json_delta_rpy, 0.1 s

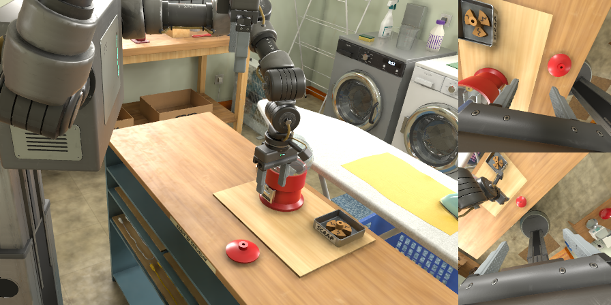R 379 -77 579, 0 0 -100, 0 -100 0, 110. L 524 89 180, 0 0 -100, -87 -50 0, 64. Base. Camera 283 -896 828, 11 87 -49, 99 -7 8

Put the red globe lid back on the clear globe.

{"left": {"position": {"x": -10.2, "y": -10.9, "z": -18.0}, "grip": 0.51}}
